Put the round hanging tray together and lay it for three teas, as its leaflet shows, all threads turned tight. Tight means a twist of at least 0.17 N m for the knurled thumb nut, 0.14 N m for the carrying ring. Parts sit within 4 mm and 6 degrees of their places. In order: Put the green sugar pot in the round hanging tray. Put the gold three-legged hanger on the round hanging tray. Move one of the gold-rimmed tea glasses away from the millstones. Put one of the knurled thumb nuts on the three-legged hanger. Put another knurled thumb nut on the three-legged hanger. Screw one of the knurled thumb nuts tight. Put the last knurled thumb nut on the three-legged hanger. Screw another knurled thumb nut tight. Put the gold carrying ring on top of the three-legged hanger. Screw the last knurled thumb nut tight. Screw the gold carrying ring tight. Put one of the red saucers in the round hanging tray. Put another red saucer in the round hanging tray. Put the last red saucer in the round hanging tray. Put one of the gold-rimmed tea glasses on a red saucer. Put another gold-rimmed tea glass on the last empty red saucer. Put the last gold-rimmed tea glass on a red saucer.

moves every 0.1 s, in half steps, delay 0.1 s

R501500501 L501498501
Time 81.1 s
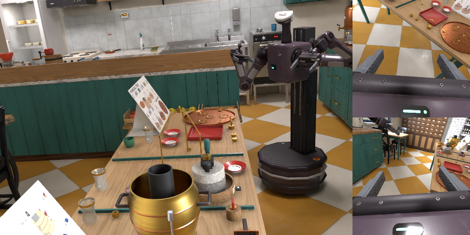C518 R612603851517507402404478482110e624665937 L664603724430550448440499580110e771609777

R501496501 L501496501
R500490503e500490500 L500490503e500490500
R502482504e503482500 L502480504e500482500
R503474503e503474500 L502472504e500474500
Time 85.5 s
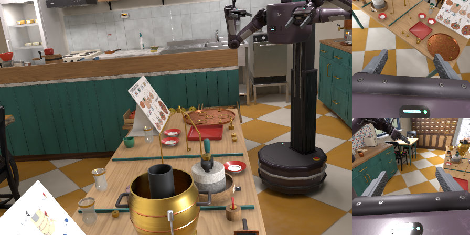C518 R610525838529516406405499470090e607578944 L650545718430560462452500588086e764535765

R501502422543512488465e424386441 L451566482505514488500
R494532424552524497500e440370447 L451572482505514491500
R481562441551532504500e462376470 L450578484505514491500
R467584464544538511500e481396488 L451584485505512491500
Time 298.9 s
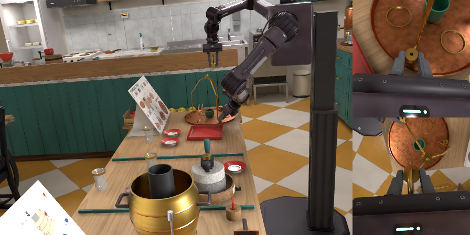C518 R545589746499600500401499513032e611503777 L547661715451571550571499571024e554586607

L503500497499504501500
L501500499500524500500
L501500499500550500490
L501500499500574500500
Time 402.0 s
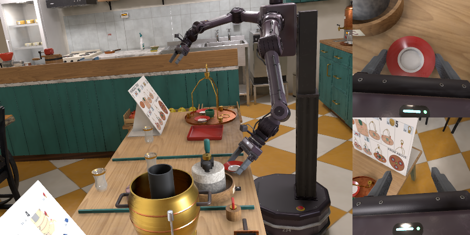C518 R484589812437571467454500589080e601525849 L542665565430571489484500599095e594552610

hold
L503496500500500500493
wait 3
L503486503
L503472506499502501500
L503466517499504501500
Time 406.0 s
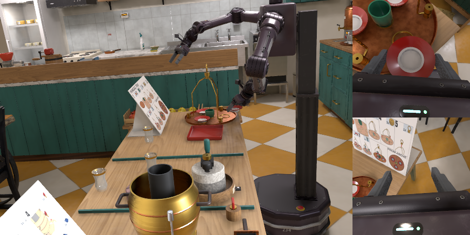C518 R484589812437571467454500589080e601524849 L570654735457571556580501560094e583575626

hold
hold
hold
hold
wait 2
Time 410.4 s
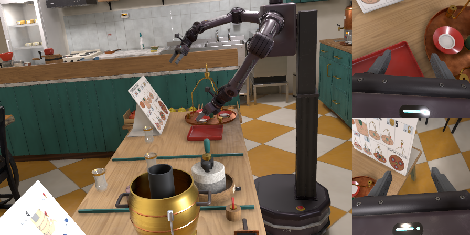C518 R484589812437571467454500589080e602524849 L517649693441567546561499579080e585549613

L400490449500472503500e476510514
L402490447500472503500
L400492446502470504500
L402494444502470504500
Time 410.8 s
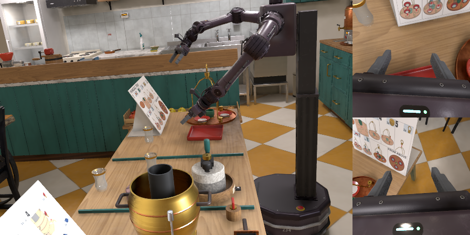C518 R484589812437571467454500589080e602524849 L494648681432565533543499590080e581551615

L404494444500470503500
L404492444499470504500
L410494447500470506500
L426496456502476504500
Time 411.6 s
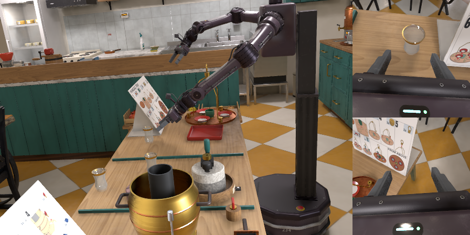C518 R484589812437571467454500589080e602524849 L461647662422562508510499599080e571560625

hold
hold
L501498501
L500496503
hold
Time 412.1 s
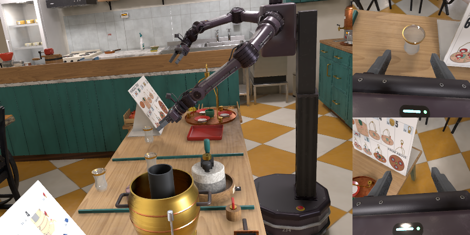C518 R484589812437571467454500589080e602524849 L462647662422562508510499599080e571560625

L503496503
hold
hold
hold
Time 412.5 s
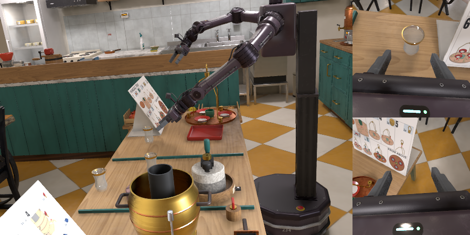C518 R484589812437571467454500589080e602524849 L462647663422562508510499599080e571560625

L486508503
L469518507499500501500
L455528510
L449536508
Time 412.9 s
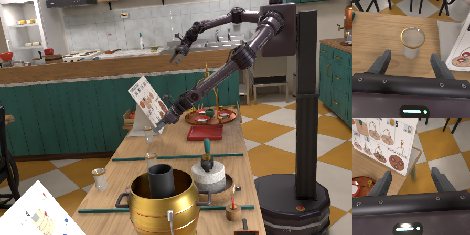C518 R484589812437571467454500589080e602524849 L457650663421561508510500599080e569562628

L454534506
L462528506
L472522504
L482514502
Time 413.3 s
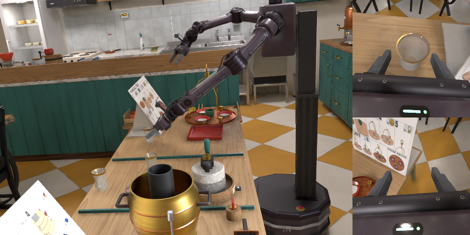C518 R484589812437571467454500589080e602524849 L446658665422561508510500599080e562570640

L492504500
L499500501
hold
L504496501500500500460
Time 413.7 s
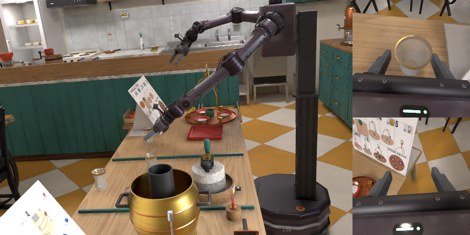C518 R484589812437571467454500589080e602524850 L444659665421561508510500599080e560572646

hold
hold
hold
hold
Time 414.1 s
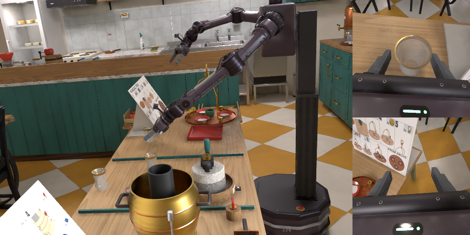C518 R484589812437571467454500589080e602524850 L444659665422561508510500599077e560572646

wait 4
L504498501500500500497
hold
hold
hold
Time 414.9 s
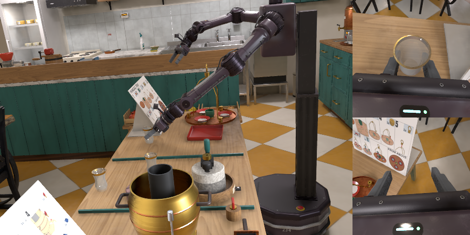C518 R484589812437571467454500589080e602524850 L444659665421561508510500599043e560572646

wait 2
L504486501
L504474501
L510464504500504500500
L522466515500510500500
L539472525500518500500
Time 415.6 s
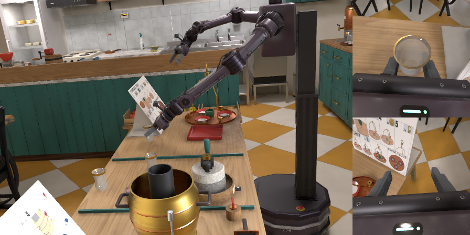C518 R484589812437571467454500589080e602524850 L445655665422562509512500599043e561569642

L555480537500526500500
L565484544500532500500
L571486550501536501500
L576488554501538501500
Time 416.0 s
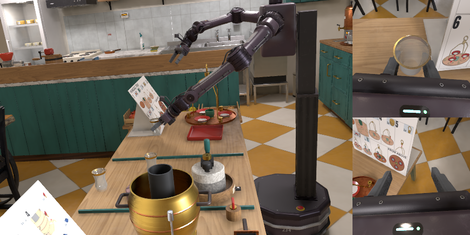C518 R484589812437571467454500589080e602524850 L456651673425562523529500596043e566564632

L577488555500536500500
L580486558500536500500
L583484560500536500500
L586486560500536500500
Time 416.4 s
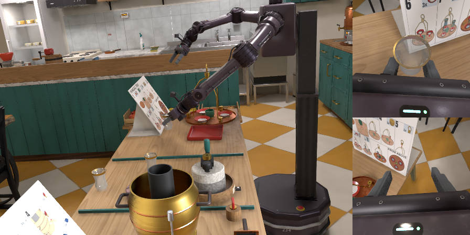C518 R484589812437571467454500589080e602524849 L472648685434562543554500584043e571559624

L586488560501538499500
L587490559501538499500e502484491
L586492558500536500500
L583494555501536501500
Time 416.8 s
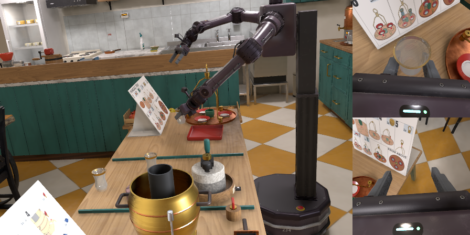C518 R484589812437571467454500589080e602524849 L491646698449562559575500566043e574554620

L583496552501536501500
L581500548500536500500
L577500547500534500500
L562500539500528500500
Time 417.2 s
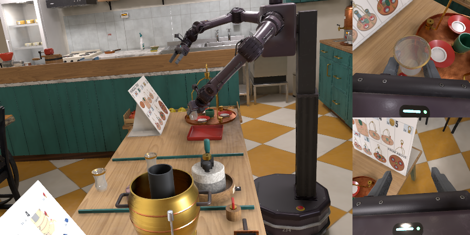C518 R484589812437571467454500589080e602524849 L509646709466561571590500543043e575553619

L545500528500520500500
L525500515
L510500504501504499500
hold
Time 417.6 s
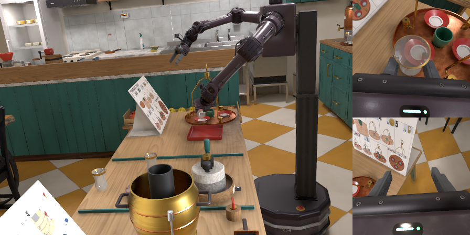C518 R484589812437571467454500589080e602525849 L519646715477561575596500529043e575553620

L501498499500500500500
L503498503
L503502517
L507508534
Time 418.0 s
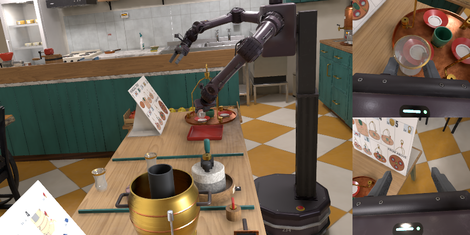C518 R484589812437571467454500589080e602525849 L519646715478561576596500528043e575553620

L507510545
L508512551
L508512551
L507512545
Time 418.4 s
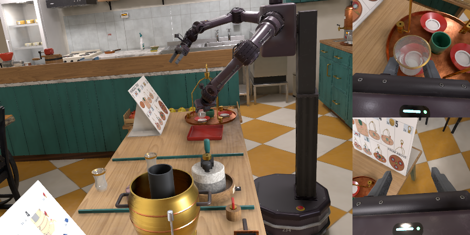C518 R484589812437571467454500589080e602525849 L520649724478561576596500528043e571558624

L507514528
L505516513
L503518503
L503518500
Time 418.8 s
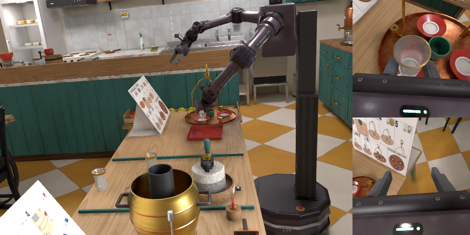C518 R484589812437571467454500589080e602524849 L521653731478561576596500528043e569562628

L501518499
L503514500499500501530
L503508500
hold
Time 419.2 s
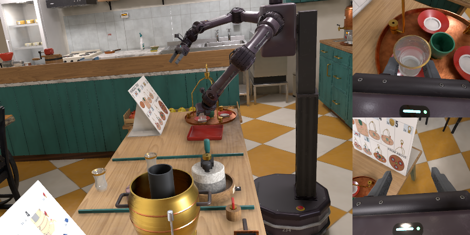C518 R484589812437571467454500589080e602524849 L521657731478561576596500528043e569564629

hold
hold
hold
hold
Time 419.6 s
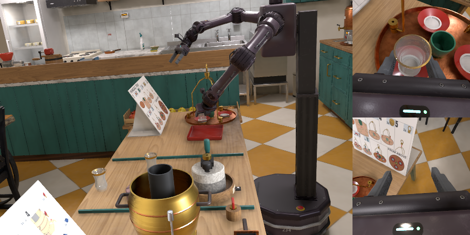C518 R484589812437571467454500589080e602525849 L521657731478562575596500528064e569565629

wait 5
L501498499
hold
hold
hold
L504488493
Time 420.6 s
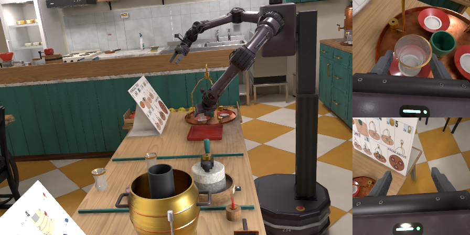C518 R484589812437571467454500589080e602525849 L521657731478562575596500528073e569564629

L506478484501500499500
L507468474
L506460464
L498450446
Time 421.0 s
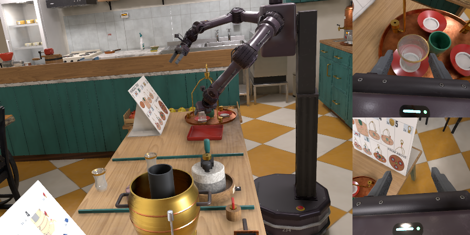C518 R484589812437571467454500589080e602525849 L522652726478561576596500528073e570561626

L490442437500500500508
L488430457
L491422486
L496424516500500500500
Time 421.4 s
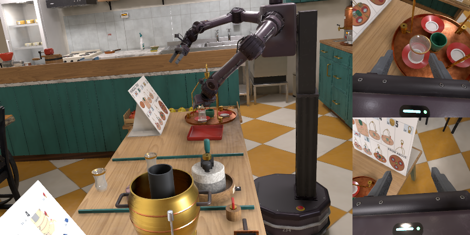C518 R484589811437571467454500589080e602525849 L520638716478561576596500528073e576551618

L500432533500498500500
L503442532500496500500
L504452525
L504456523500498500500
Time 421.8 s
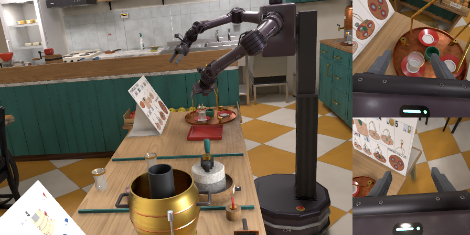C518 R484589812437571467454500589080e602525849 L519624722476561575595500530081e578546616

L504460520
L503474514
L503490506
hold
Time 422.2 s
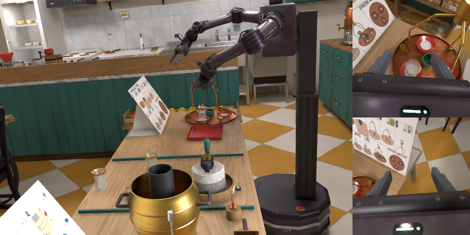C518 R484589812437571467454500589080e602525849 L520618725476562575595500531081e578545616

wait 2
B501503502
B504509506
B507516510
B510522515
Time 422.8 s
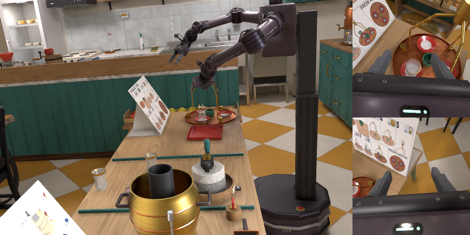C518 R483588810437570467453500588080e600525848 L519617723475562575595500532081e578545614

B513528519
B515534523
B517539526
B519544530
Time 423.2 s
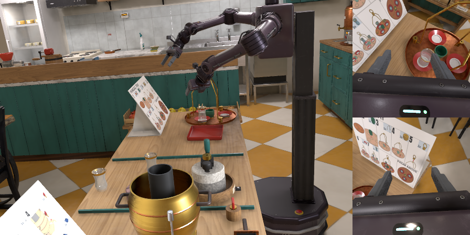C518 R470589790439571463448500586080e584525835 L511618706471562573593500537081e576545600

B521549533
B523553536
B524556538
B525559540
